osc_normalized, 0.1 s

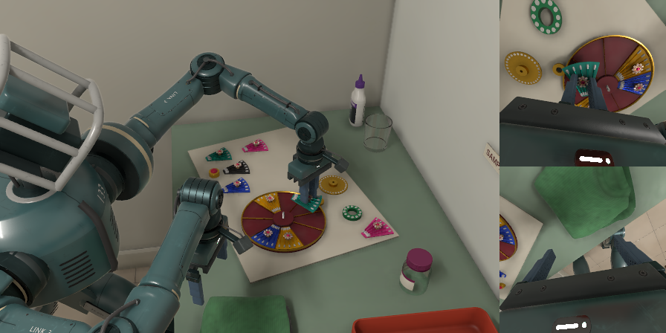R 349 45 152, 0 0 -100, 0 -100 0, 110. L 454 426 70, 0 0 -100, -49 -87 0, 21. Base. Camera 672 -567 963, -28 73 -62, 94 33 -3

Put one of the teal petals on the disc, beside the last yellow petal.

[0.000, 0.000, 0.000, 0.000, 0.000, 0.000, -1.00, 0.019, -0.129, -0.011, -0.002, 0.000, -0.127, 0.65, 0.000, 0.000, 0.000]
